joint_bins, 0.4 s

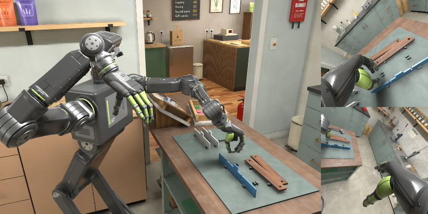R joints 141 69 -88 114 -79 102 -133, 361 -300 396, 0 1 -100, 100 0 0, 96, tips 15 -12 123, 21 106 124, 4 106 125, -13 107 122, -28 104 102. L joints 93 17 -97 75 57 -91 99, 614 108 104, 0 1 -100, -77 -63 -1, 21, tips 15 -29 125, 24 -65 125, 6 -65 125, -10 -40 66, -21 -39 60. Torso joints 451. Base. Camera 724 -896 687, -39 85 -36, 91 40 -3

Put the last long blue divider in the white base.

128 127 128 129 128 128 129 255 128 128 128 128 128 128 128 128 128 128 128 128 128 128 128 121 84 129 70 129 133 122 56 128 128 128 128 128 128 128 128 128 128 128 128 128 128 128 129 128 128 128
